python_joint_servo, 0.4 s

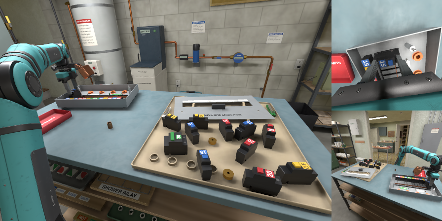R joints -59 24 68 0 88 116, 494 721 959, 0 0 -100, 84 54 0, 53. Base. Camera 191 -280 1268, 66 57 -49, 63 -78 -6
arm.servo_j([-1.031, 0.427, 1.181, -0.001, 1.528, 2.033])
arm.gripper.move(0.053)
base.move(0.000, 0.000, 0.000)

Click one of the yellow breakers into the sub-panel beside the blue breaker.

arm.servo_j([-0.998, 0.372, 1.195, -0.001, 1.571, 1.992])
